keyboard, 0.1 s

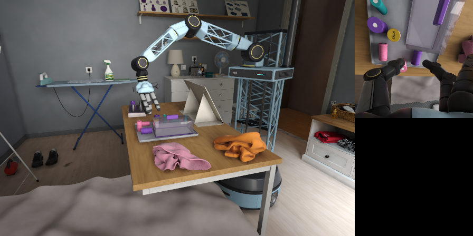R -180 327 1170, 14 98 -14, 40 -18 -90, 45, tips 0 -35 176, 30 125 157, 0 33 178, -30 125 157. Base. Camera 1223, 0 30 95, 100 0 0

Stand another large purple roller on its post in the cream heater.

> d3 f2 s7 k2 e2 x1
